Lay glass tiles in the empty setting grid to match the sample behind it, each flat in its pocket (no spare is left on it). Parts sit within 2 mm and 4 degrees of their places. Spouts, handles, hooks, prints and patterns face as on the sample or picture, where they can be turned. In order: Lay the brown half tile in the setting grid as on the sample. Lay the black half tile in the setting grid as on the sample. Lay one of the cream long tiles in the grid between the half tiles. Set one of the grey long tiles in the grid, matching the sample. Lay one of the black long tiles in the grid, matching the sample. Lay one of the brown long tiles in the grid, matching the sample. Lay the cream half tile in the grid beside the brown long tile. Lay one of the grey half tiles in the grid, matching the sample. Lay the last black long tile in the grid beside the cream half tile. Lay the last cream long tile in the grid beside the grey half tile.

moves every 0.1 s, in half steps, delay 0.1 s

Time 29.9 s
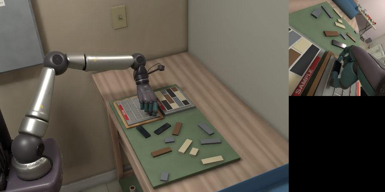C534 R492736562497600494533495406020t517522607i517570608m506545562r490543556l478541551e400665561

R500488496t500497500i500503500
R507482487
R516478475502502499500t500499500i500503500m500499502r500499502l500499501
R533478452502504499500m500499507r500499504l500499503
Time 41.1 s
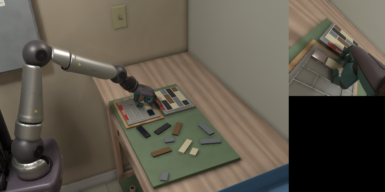C534 R486736577501600500594499535011t517529606i517565608m506545563r490543556l478542551e396637526

hold
R499496498
R499494498
hold
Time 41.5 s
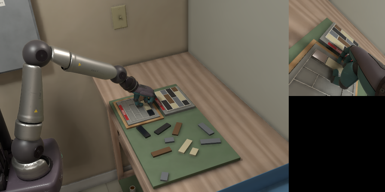C534 R486736577501600500594499535011t517529607i518564608m506545563r490543556l478542551e396637527

hold
R499500498
R499502498
hold
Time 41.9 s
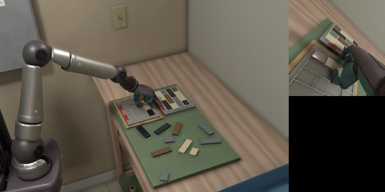C534 R486735577501600500594499535011t517529607i518564608m506545563r490543556l478542551e396637527

hold
hold
R498500497
R498502497
hold
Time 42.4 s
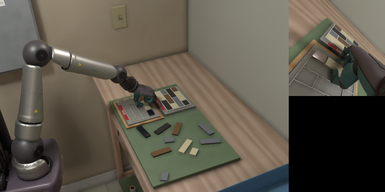C534 R486736577501600500594499535011t517529607i518564608m506545563r490543556l478542551e396637527

hold
hold
R499500498t500505498i501495498
Rt500502499i500498499
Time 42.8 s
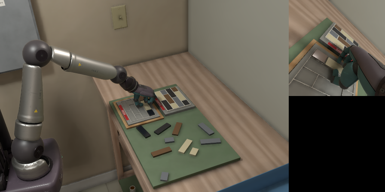C534 R486736577501600500594499535011t517529607i518564608m506545563r490543556l478542551e396637527

Rt500499500i500501500
R499498498t500496501i500503500
Ri500504500
Rt500497500
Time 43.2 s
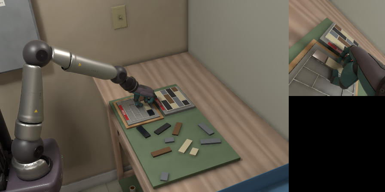C534 R486736577501600499594499535015t517526607i517567608m506545563r490543556l478542551e396637527

Rm500499505r500500503l501498503
Rt500500499m500498507r500499504l501497504
Rm500498507r500498507l500499504
R499494498m500500506l501498503
